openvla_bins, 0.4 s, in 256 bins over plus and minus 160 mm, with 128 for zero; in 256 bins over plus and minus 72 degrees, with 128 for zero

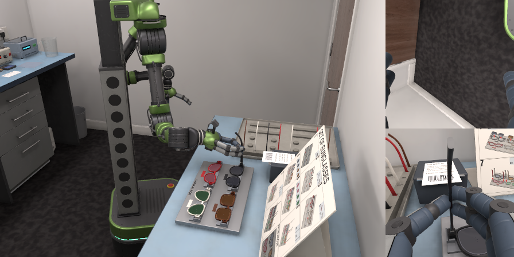R 176 77 1318, 92 31 -25, -36 37 -86, 0, tips 0 -7 145, 12 8 146, -12 8 147. L -83 -126 2202, 54 79 29, -83 46 31, 126, tips 0 75 145, 12 -74 147, -12 -74 147. Base. Camera 1652, -2 -90 -44

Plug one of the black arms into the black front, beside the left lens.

128 136 133 128 128 128 0 128 128 128 128 128 128 128 127 127 128 128 128 128 128 128 255 128 128 128 128 128 128 128 128 128 128 128 128
